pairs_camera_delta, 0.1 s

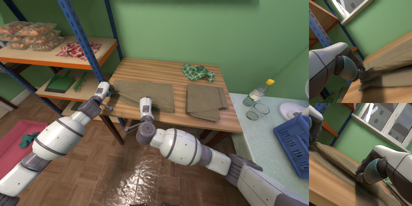R -53 6 722, 2 -8 100, 3 -100 -8, 0, tips 20 49 154, 31 65 156, 5 60 153. L -311 -92 797, 2 -5 100, -3 100 5, 0, tips 23 -49 154, 31 -68 156, 5 -60 153. Base. Head 0 52. Camera 1386, 0 -62 -78

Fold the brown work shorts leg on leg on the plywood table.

R: position x=-1 y=+3 z=+0 rotation rx=+3.8 ry=+0.0 rz=+0.0 thumb thumb_x=+6 thumb_y=+39 thumb_z=-18 index index_x=-3 index_y=-29 index_z=-14 middle middle_x=+1 middle_y=-9 middle_z=-5 | L: position x=+0 y=+1 z=+0 rotation rx=+5.0 ry=+0.3 rz=-0.2 thumb thumb_x=+3 thumb_y=-39 thumb_z=-19 index index_x=-3 index_y=+28 index_z=-13 middle middle_x=+2 middle_y=+10 middle_z=-5 | base forward=+0 left=+0 turn_left=+0.0
